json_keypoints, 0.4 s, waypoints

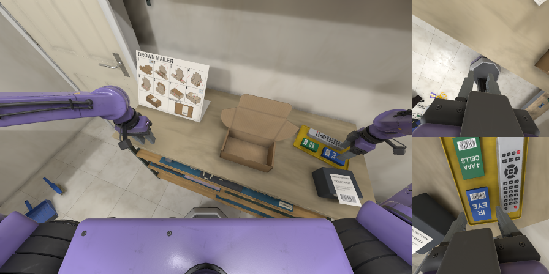R 410 -632 918, 0 0 -100, 81 -59 0, 68. L 402 227 1031, 5 -9 -99, -1 -100 9, 30. Base. Head 0 57. Camera 119 0 1495, 54 0 -84, 0 -100 0
{"right": {"points": [409.9, -631.8, 1037.7, 373.9, -605.8, 917.8, 445.4, -657.6, 917.6]}, "left": {"points": [395.8, 238.2, 1150.3, 402.1, 202.3, 1033.2, 402.4, 252.6, 1028.7]}, "base": [0.0, 0.0, 0.000], "head": [0.000, 1.001]}

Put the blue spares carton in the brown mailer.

{"right": {"points": [409.6, -629.9, 991.6, 374.1, -603.9, 871.6, 445.4, -656.0, 871.7]}, "left": {"points": [395.8, 238.0, 1150.2, 402.5, 202.1, 1033.1, 402.7, 252.3, 1028.6]}, "base": [-0.1, 0.0, 0.000], "head": [0.002, 0.999]}
